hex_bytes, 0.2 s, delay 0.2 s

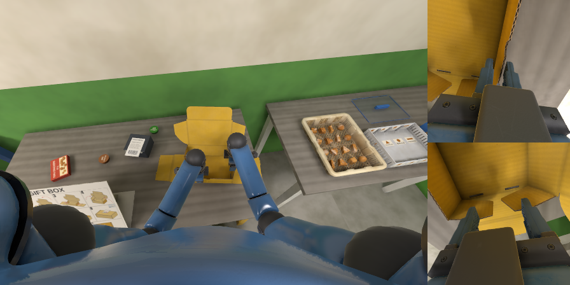R 95 795 384, 1 100 9, 2 -9 100, 74. L -69 816 302, 0 100 1, -2 1 -100, 21. Base. Camera 1668, 0 85 53, 100 0 0

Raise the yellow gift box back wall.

8008008008008008003447D67FB6EA7FB8017E4AD2800800800
